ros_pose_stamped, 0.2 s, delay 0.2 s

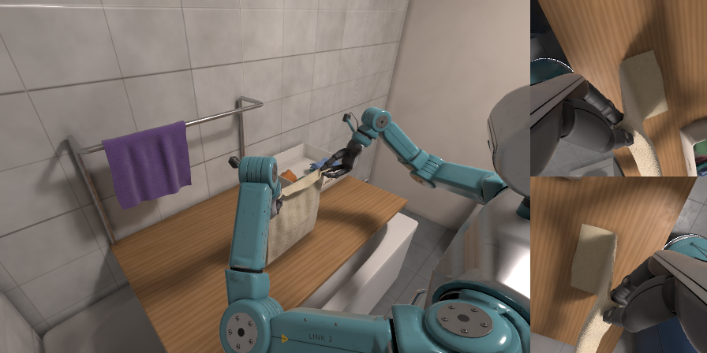R 541 -112 328, 40 85 -34, -14 -31 -94, 0, tips 14 36 125, 22 49 125, 5 48 126. L 542 111 329, 40 -85 -34, 14 -31 94, 0, tips 14 -38 125, 21 -50 126, 4 -49 126. Base. Camera 109 539 762, 64 -57 -51, -67 -74 -1
right_pose: {position: {x: 0.5409, y: -0.1118, z: 0.3284}, orientation: {x: -0.798, y: 0.178, z: -0.125, w: 0.561}}
right_gripper: {position: 0.0000}
right_thumb: {thumb_x: 0.0142, thumb_y: 0.0364, thumb_z: 0.1249}
right_index: {index_x: 0.0223, index_y: 0.0487, index_z: 0.1251}
right_middle: {middle_x: 0.0048, middle_y: 0.0483, middle_z: 0.1261}
left_pose: {position: {x: 0.5416, y: 0.1114, z: 0.3291}, orientation: {x: 0.799, y: 0.177, z: 0.125, w: 0.562}}
left_gripper: {position: 0.0000}
left_thumb: {thumb_x: 0.0136, thumb_y: -0.0377, thumb_z: 0.1252}
left_index: {index_x: 0.0208, index_y: -0.0504, index_z: 0.1256}
left_middle: {middle_x: 0.0040, middle_y: -0.0492, middle_z: 0.1264}
base: {forward: 0.0000, left: 0.0000, turn_left: 0.000}

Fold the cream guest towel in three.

right_pose: {position: {x: 0.5407, y: -0.1115, z: 0.3287}, orientation: {x: -0.799, y: 0.178, z: -0.124, w: 0.561}}
right_thumb: {thumb_x: 0.0160, thumb_y: 0.0503, thumb_z: 0.1205}
right_index: {index_x: 0.0204, index_y: 0.0391, index_z: 0.1206}
right_middle: {middle_x: 0.0049, middle_y: 0.0427, middle_z: 0.1232}
left_pose: {position: {x: 0.5418, y: 0.1112, z: 0.3295}, orientation: {x: 0.799, y: 0.176, z: 0.125, w: 0.562}}
left_thumb: {thumb_x: 0.0165, thumb_y: -0.0527, thumb_z: 0.1204}
left_index: {index_x: 0.0198, index_y: -0.0403, index_z: 0.1220}
left_middle: {middle_x: 0.0046, middle_y: -0.0432, middle_z: 0.1232}
base: {forward: 0.0002, left: 0.0000, turn_left: 0.000}
